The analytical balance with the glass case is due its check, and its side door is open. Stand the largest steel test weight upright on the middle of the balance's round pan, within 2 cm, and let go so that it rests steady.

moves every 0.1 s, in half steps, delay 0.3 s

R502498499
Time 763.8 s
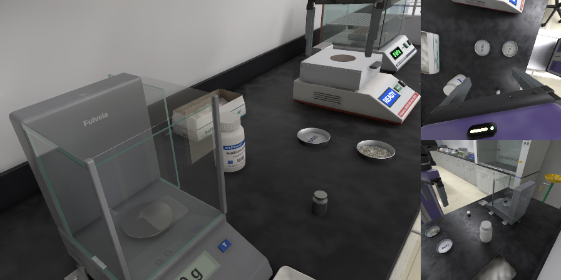C530 R565556428499600502595502468110e633503476

hold
R502500499500498500500
R501504497497494499500
R500508496496492500500e504506502
R499512494496488500500e507504503
R500514493493484500500e505508504
R499518491491482501500e507514507
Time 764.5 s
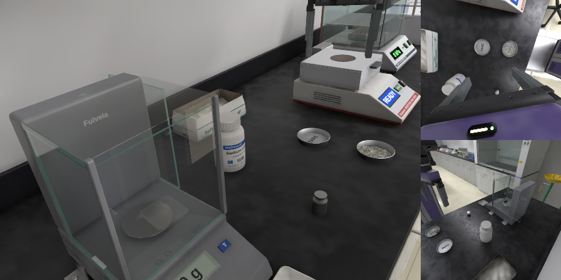C530 R565557427499600501596501471110e633504477

R499522491489478502500e509516506
R500526488488476503500e511518507
R499528487488474503500e510520508
R499530484486470504500e510522508
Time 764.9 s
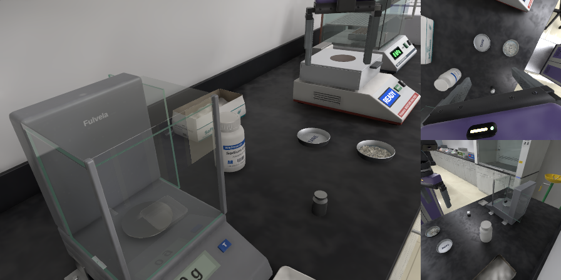C530 R565561426499600495599500483110e634506477

R499532484485466507500e512524509
R500534481483466511500e514526508
R499536479481464512500e517528508
R498536478482462513500e517528508
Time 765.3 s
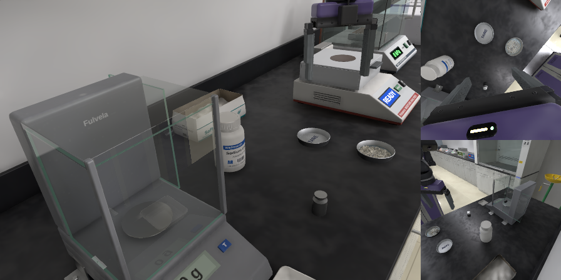C530 R564568423499599484600502505110e636510479

R499536475482462516500e517532508
R499536472481460519500e520534509
R499536472480460522500e521534508
R498534471480460524500e520536506
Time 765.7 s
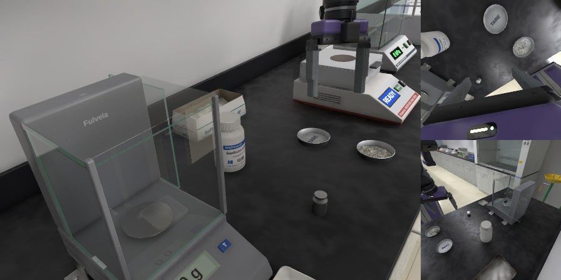C530 R564576418497596471594513532110e639516481

R498534471479460527500e519538505
R495532470481462530500e522538505
R497530469482462535500e526538505
R496528467484464538500e526542505
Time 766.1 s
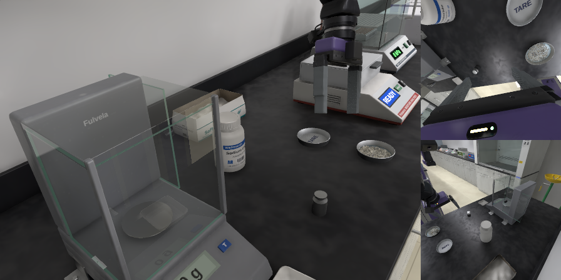C530 R563585412493589454576535556110e643524483

R494526468485466540500e528538504
R494524468486468542500e523540500
R494522471487470543500e525544499
R494520471489474547500e527538498
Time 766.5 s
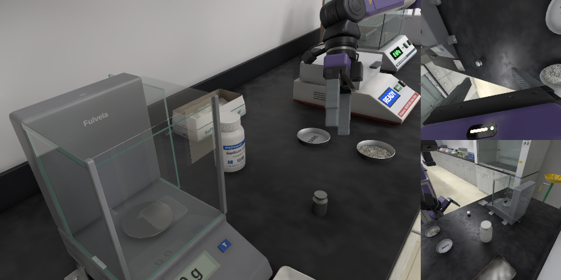C530 R562592405485578440545560567110e648533484

R494520471492476547500e527538498
R492514472494478548500e526540496
R490512473494482548500e525540494
R491512477497484549500e524538492
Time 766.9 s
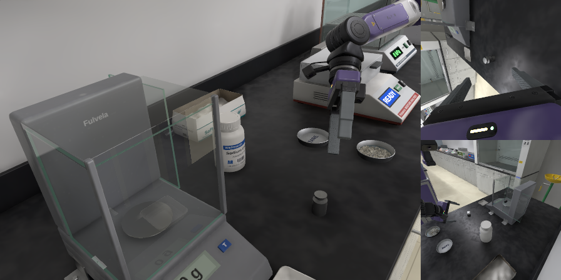C530 R561598398475565429506575566110e653542483

R491510477501488547500e524538492
R492510479502490546500e523538491
R491508482502492546500e523534491
R492506484506494543500e520530490
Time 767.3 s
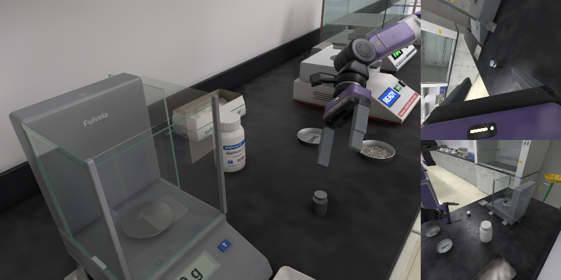C530 R559601393464552423469572562110e659551482

R491506485507496542500e520532490
R492506486508498540500e516532488
R493504488509500537500e517528489
R494504490509500534500e514526489
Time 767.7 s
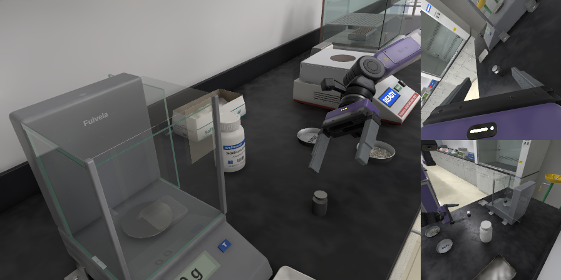C530 R557603389453540422444555562110e663558480

R493504493510500531500e514526489
R493502493511502529500e513522490
R494502494509504525500e511520491
R496502493509504523500e511518491
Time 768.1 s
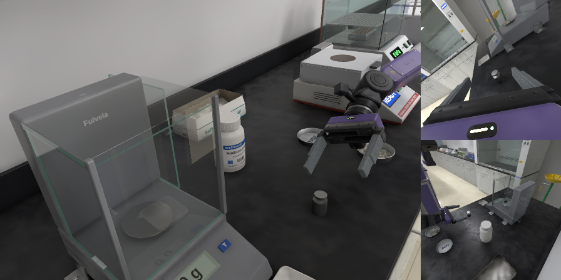C530 R555605387443531424431533564110e667565478

R497502495510502520500e509516492
R498502497509502518500
R496500498507504515500e507512493
R498500497506502510500
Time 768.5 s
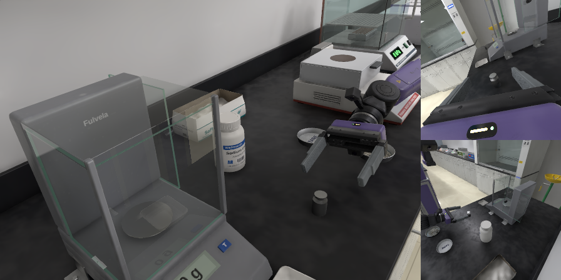C530 R553605385436525427428514568110e669570476

R498500497505502509500
R499500498504502507500
Re500500500
hold
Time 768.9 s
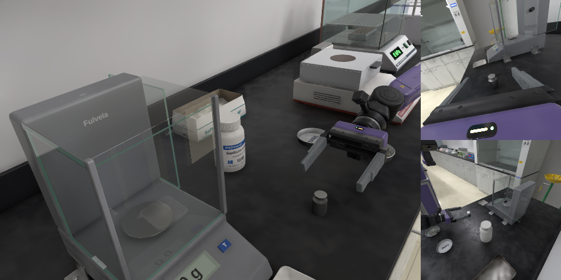C530 R553606385433522429428503570110e671572474

hold
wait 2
R501496497
hold
hold
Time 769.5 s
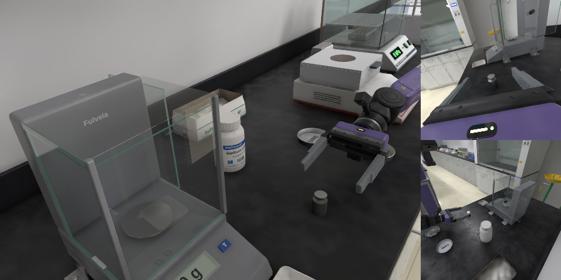C530 R553606385432521430429500570110e671573474

R494510490501500502460
R483522480501500502460
R476528473498500501460
R475532471498500501467
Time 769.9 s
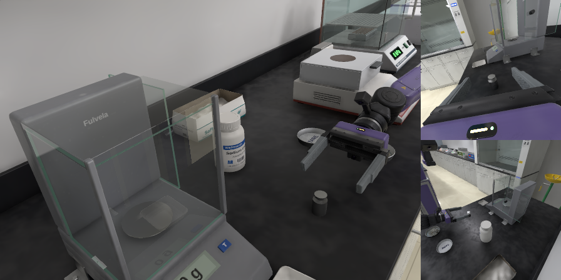C530 R552606384431521430429500570110e671573474

R481526477500500500500
R488516484
R493508493
hold
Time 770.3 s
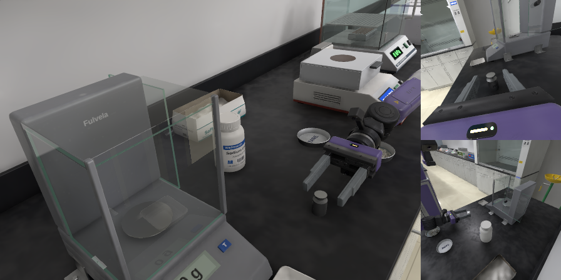C530 R547613378432520430428500570056e664579472

hold
R502498499500500500460
R502498499500500500460
R500498500500500500460
R500498500500500500463
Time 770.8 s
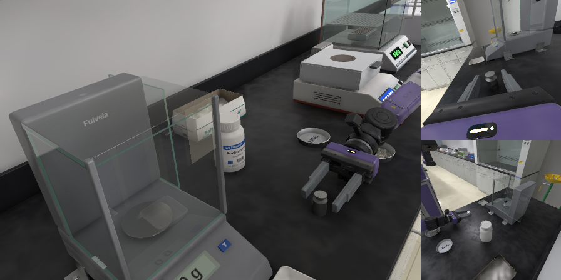C530 R546615377432520430428500570056e661580471

hold
hold
hold
hold
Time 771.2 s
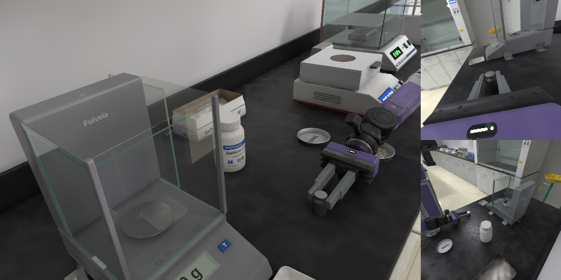C530 R546615377432520430428500570028e661580471

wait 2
R494480499
R486460500
R474442500
R458430500500502500500
R439432500500504500500
R421442502500506500500
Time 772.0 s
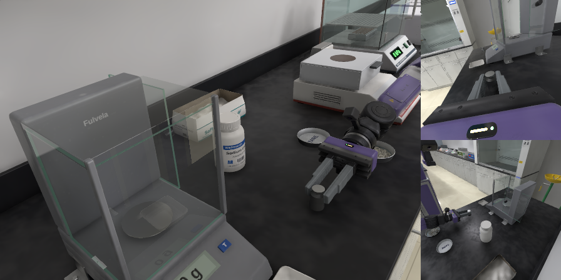C530 R544610377432521430428500570028e657575474

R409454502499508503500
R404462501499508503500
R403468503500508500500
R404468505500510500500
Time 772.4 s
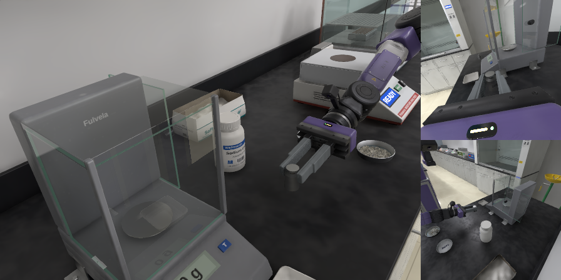C530 R529596377430521432430500572028e639558479

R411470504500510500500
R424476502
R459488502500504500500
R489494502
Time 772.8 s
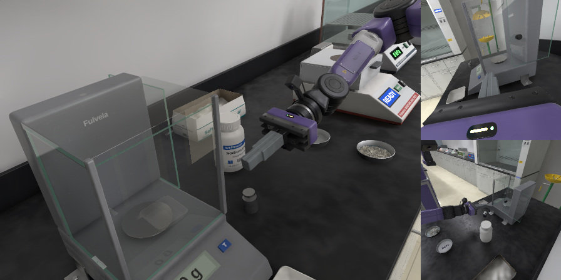C530 R507589378426521436435500576000e620550476

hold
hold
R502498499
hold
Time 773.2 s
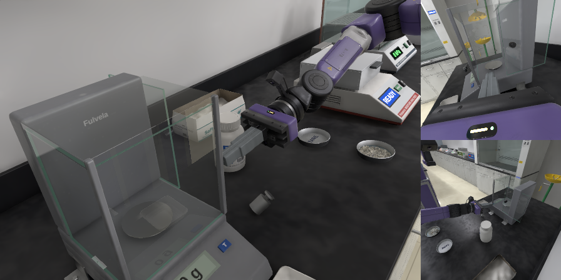C530 R499587378424521438437500577000e612547473

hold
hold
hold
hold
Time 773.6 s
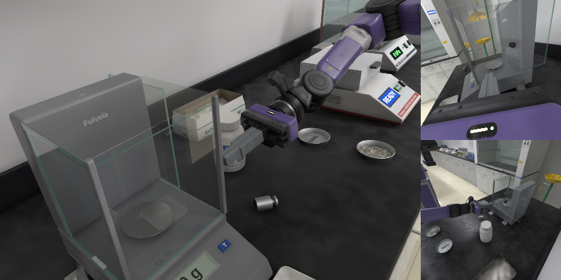C530 R499587378424521438437500577000e612546473

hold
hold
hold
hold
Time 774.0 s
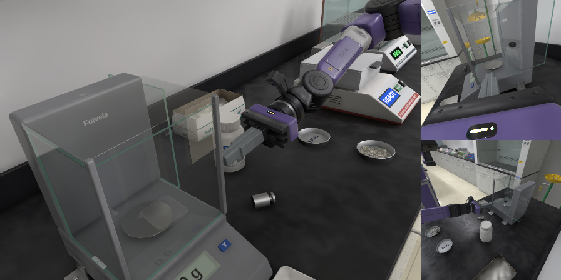C530 R499587378424521438437500577000e612546473

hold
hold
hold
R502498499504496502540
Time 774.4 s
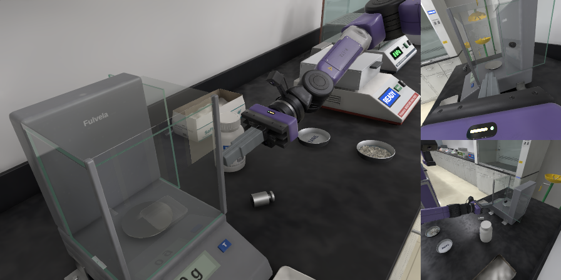C530 R499587378424521438437500577000e612546473

R504498500509490504540
R507500500514484508540
R511504498518480510540
R512506497521478511534
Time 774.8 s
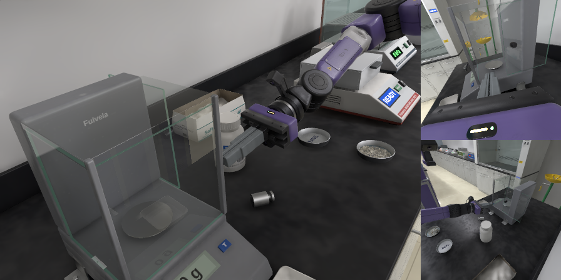C530 R499587378425521437435498576012e612547473

R512504500523476511500
R512506500523474511500
R513506502522474510500
R514506500522474510500
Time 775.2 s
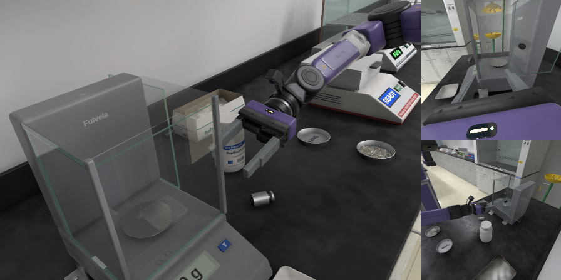C530 R501589378434526429425482563075e615552473

R513506499522476512500
R512506500522476512500
R512506500523474511500
R513506499523474511500
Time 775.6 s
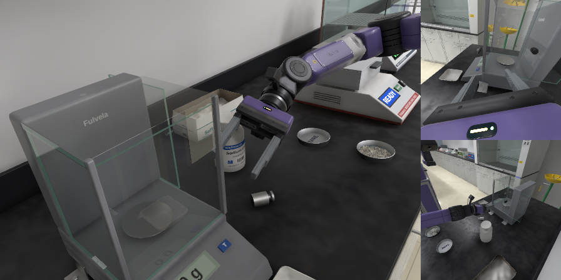C530 R504591378446534423416466543075e615558472

R512506500523476511500
R513506502523476511500
R513506502523474511500
R511506503522474510500
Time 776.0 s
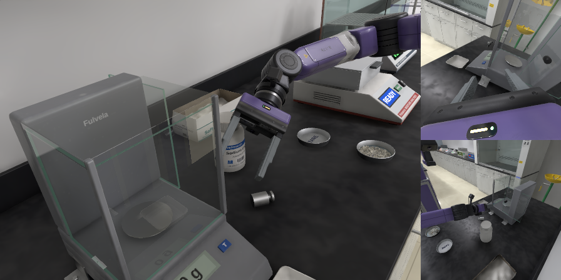C530 R507593378458543420414452519075e612558470

R511508503522476510500
R511508503523476511500
R512506504523476511500
R513506502523474511500
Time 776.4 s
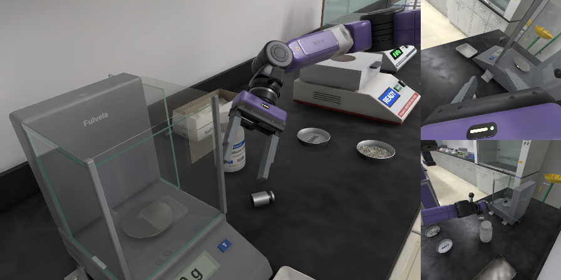C530 R509595379469554422417444494075e607554469

R512506504523474511500
R510508505523476511500
R510506505523476511500
R512506504523476511500
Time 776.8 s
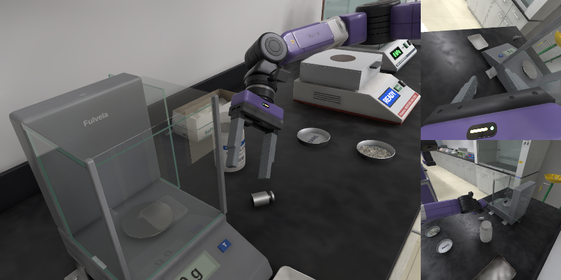C530 R511597380479565427426440468075e603548467

R510506505523476511500
R510506505523474511500
R510506505523474511500
R510506505523476511500
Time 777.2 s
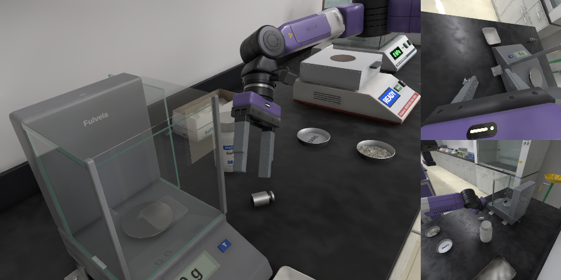C530 R513599381485576437440442445075e599543465

R510506505523476511500
R510506505522476510500
R509504506522476510500e485468488
R509506506523474511500e484468486
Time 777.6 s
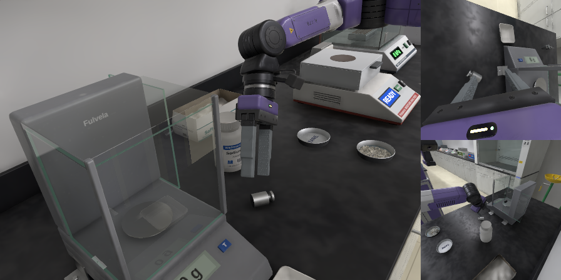C530 R515601382489585449458449425075e595537463

R509506506523474511500e487466487
R509504506523476511500e487472487
R507502507523476511500e491472489
R509504506522474512500
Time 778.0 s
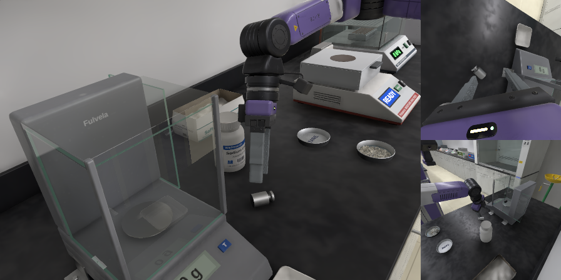C530 R517603384490592462478461411075e592530460

R509504506523474511500
R507504507523476511500
R507504507523476511500
R506502506521478511500
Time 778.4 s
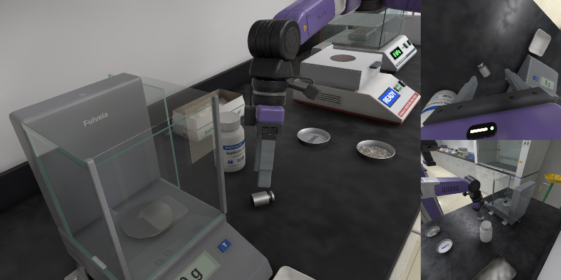C530 R518604385488596476499476403075e590524458

R508502505518480510500
R505500504514486508500
R504498502509490504500
R503498501
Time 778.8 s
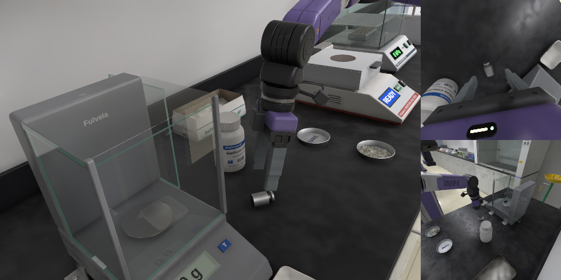C530 R520606387482598490518493402075e588519455

hold
hold
R502514499501500502481
R503530501501498502500
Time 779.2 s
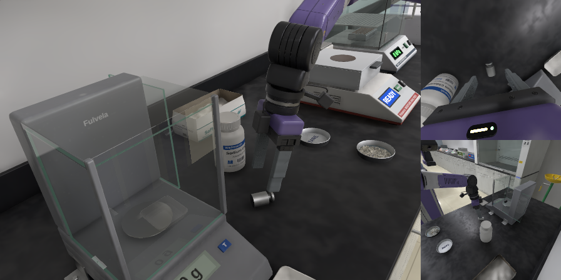C530 R520606387480598495524500403075e587517454

R503540501
R501542502500498500500
R501538502
R503530501
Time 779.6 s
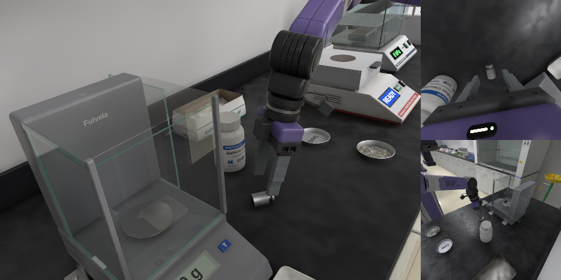C530 R520611387480598495525500403056e586519454

R502522499
R502516499
R503510501
hold
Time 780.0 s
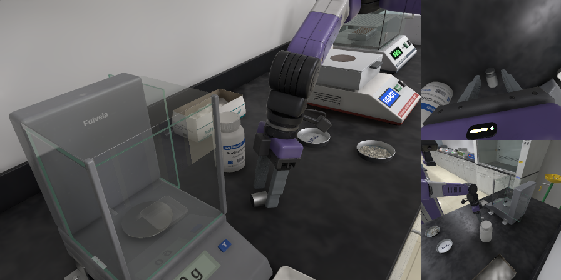C530 R520619388480598495526500403056e585524453

R500496500
R500496500500498500460
R502496499500498500460
R502496499500500500460
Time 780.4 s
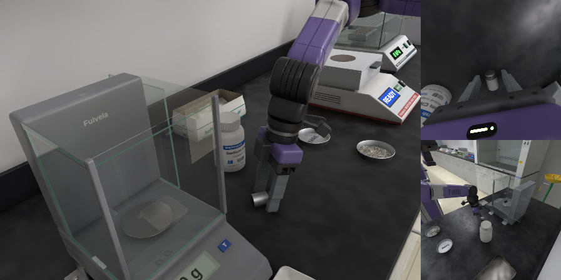C530 R520621388480598495526500403056e585526453

R500496500500500500467
R500494500
R502482499
R503464501
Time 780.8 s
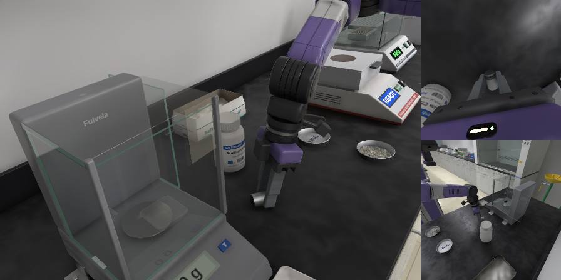C530 R520621388480598495526500404028e585526453

R503444501
R502430499
R503426501
R503430501
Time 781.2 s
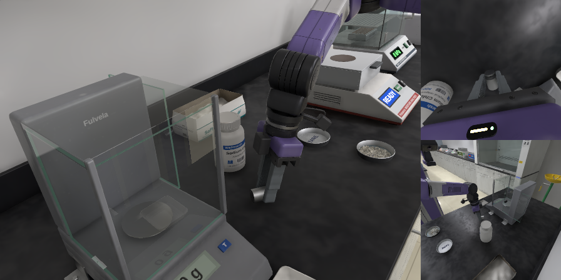C530 R520616388480598495527500404028e585523453

R502446499
R502464499
R500482500
hold
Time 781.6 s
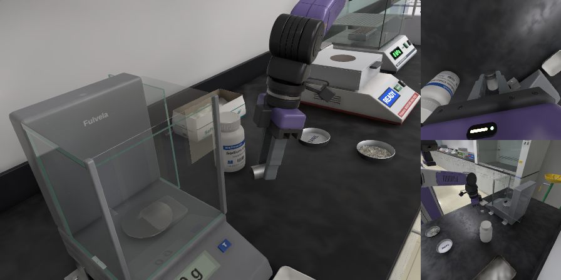C530 R520602388480598495527500404028e588515454

R502496499
hold
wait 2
R500496500496506500500
R499496498491510496500
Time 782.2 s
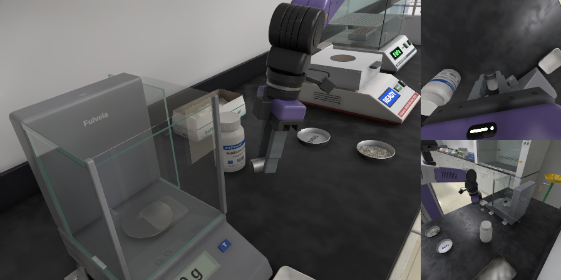C530 R520599387480598495527500404028e588512454

R498494497486516492500
R494492494483520492500
R494494494478522490500
R496494493477524489500
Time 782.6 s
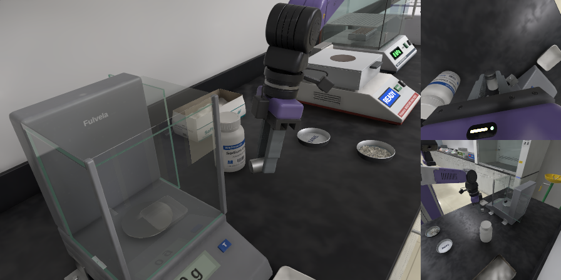C530 R520599387482598491521495402028e589513455

R494492494477526489500
R493492493478526490500
R493494493478524490500
R493492493477524489500
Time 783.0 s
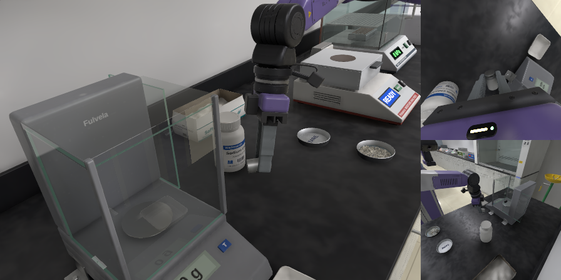C530 R518598386487597478502478403028e590519457

R493490493477526489500
R493492493477526489500
R491492494477524489500
R491490494478524490500
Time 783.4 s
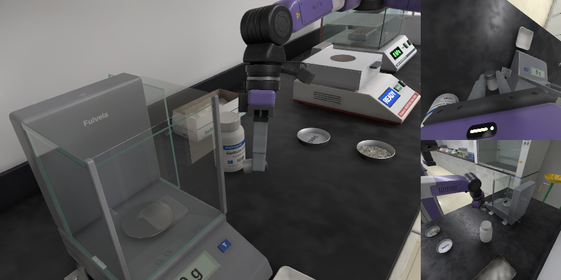C530 R516597384490592463481462410028e591525460

R491490494478526490500
R491492494477526489500
R492492495477524489500
R491490494477524489500
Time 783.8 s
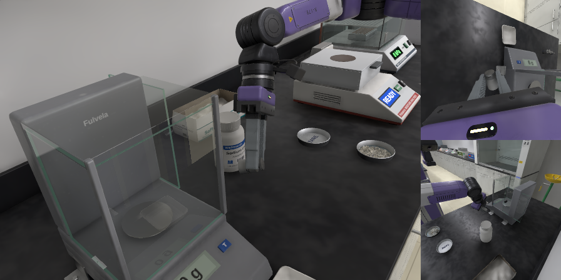C530 R514596383489586449461449423028e594531462

R491490494477524489500
R490490495477526489500
R490490495478526490500
R491490494478524490500
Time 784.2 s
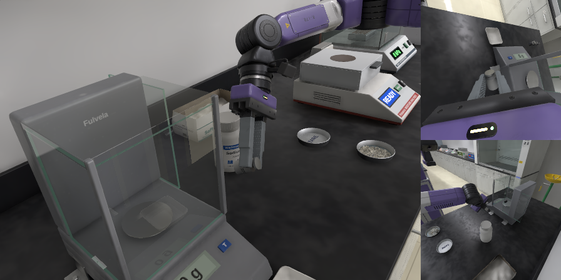C530 R512595381486576437442442442028e597538464

R491490496477524489500
R491490496475526490500
R490490495475526490500
R490490495477524489500
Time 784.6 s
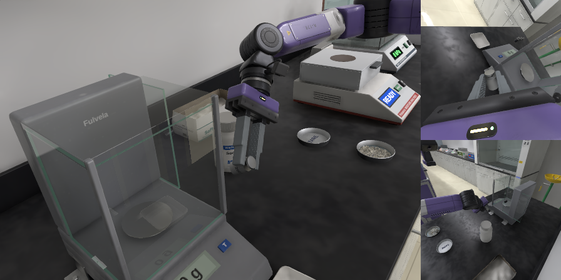C530 R509593380479566428428439465028e600544466

R488490496477524489500e516516507
R489490497477526489500e520514509
R490490499477526489500e521520508
R489490497478524490500e520522506
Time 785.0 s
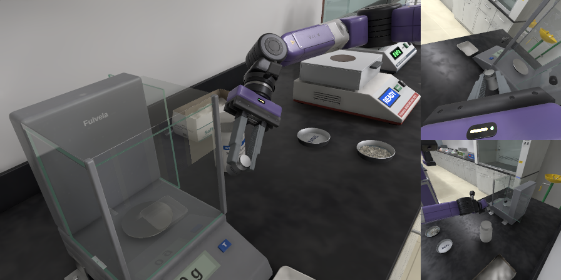C530 R507592379470554422419442492028e604551468

R489490497478524490500e520518506
R491490496477526489500e518516506
R490490499477526489500
R488490500477524489500
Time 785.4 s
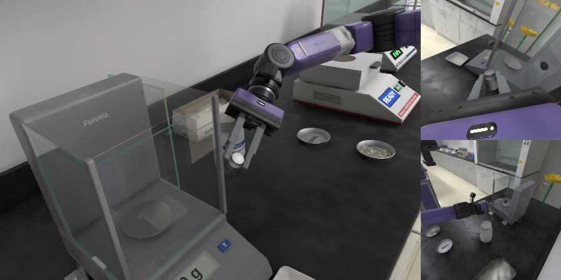C530 R504591379458544420415450517028e609554470

R487492498477524489500
R489492497477526489500
R488492500477526489500
R488490500478524490500
